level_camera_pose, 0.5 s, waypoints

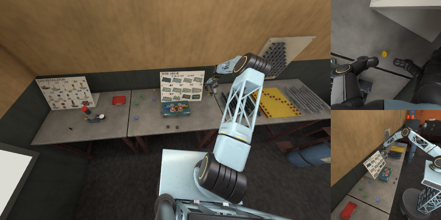R 465 879 832, -1 100 0, -42 0 91, 35, tips 0 -30 158, 30 122 159, 0 29 160, -30 122 159. Base. Camera 1770, 0 83 56, 100 0 0
R616720458499600500458500591035t500500500i500500500m500500500r500500500 B500500500

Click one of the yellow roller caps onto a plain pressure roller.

R617725457499600500458500591026t500505500i500503497m500494500r500502498
